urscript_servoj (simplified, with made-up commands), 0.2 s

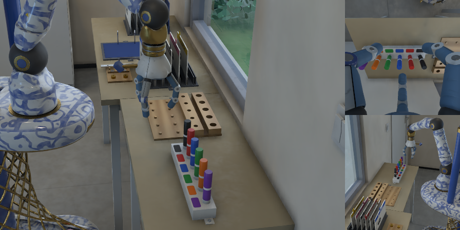R joints -5 16 -24 102 7 64 -104, 470 -109 236, -1 0 -100, 13 99 0, 79, tips 0 -48 146, 41 23 146, -41 24 147. Torso joints 510. Base. Camera 758 -1243 867, -18 85 -49, 98 22 3
servoj([-0.0840, 0.2755, -0.4119, 1.7760, 0.1215, 1.1226, -1.8069])
rq_move(113)
set_thumb([0.000, -0.048, 0.146])
set_index([0.041, 0.023, 0.146])
set_middle([-0.041, 0.024, 0.147])
set_torso([0.510])
set_base([0.000, 0.000, 0.0000])

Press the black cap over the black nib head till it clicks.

halt
